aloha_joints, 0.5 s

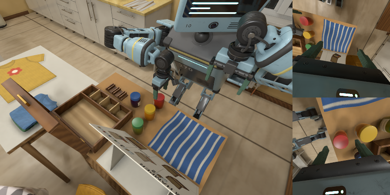R joints 138 25 -90 123 -76 88 7, 373 -59 120, 1 0 -100, 100 1 1, 84. L joints 158 44 -77 107 128 -115 75, 380 206 346, 0 0 -100, 0 100 0, 110. Torso joints 320. Base. Camera 904 248 757, -53 -40 -75, -62 79 2
[2.753, 0.763, -1.344, 1.866, 2.242, -2.008, 1.314, 1.00, 2.402, 0.441, -1.578, 2.146, -1.325, 1.536, 0.115, 0.76, 0.320, 0.000, 0.000, 0.000]

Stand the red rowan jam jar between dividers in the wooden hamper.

[2.753, 0.764, -1.345, 1.867, 2.241, -2.008, 1.314, 1.00, 2.340, 0.452, -1.630, 2.189, -1.417, 1.496, 0.141, 0.76, 0.320, 0.000, 0.000, 0.000]
